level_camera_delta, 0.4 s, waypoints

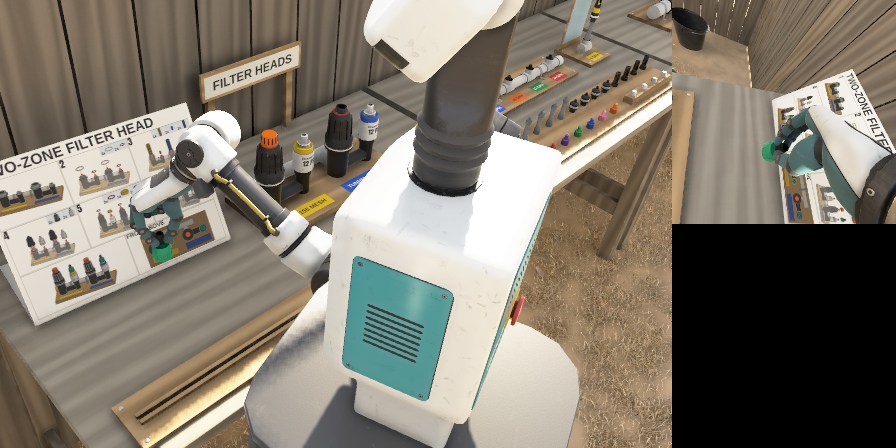R -257 802 886, 0 100 0, -99 1 -15, 7, tips 16 34 124, 24 55 125, 6 57 125, -10 40 58, -21 40 53. Base. Camera 987, 4 65 76, 100 -6 0

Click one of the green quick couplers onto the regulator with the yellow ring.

R500472500500500500493t500509497i498495499m499495497r500501499l500500499 B500500500
